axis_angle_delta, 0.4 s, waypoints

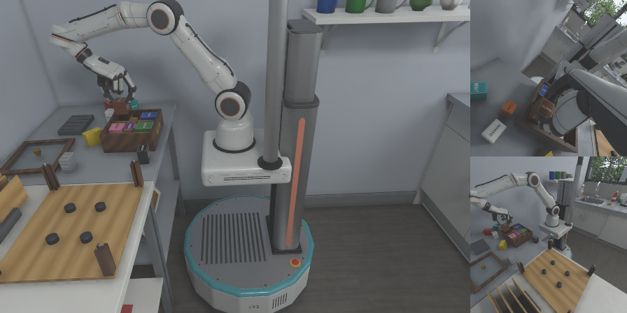R 530 -177 927, -2 -1 -100, -100 0 2, 48, tips 21 33 176, 34 101 178, 9 102 177, -14 60 80, -31 60 72. Base. Camera 100 1063 1441, -3 -83 -55, -100 5 -1

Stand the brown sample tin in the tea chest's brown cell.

position: 0.2 0.0 -1.0; rotation: 0.63 -0.78 0.00 0.7; gripper: 3.3; thumb: 0.2 2.0 -0.4; index: -0.1 -1.1 -0.2; middle: -0.1 -0.9 -0.3; ring: 0.0 0.0 0.0; little: 0.1 0.0 0.0
base: 0.0 0.0 0.0
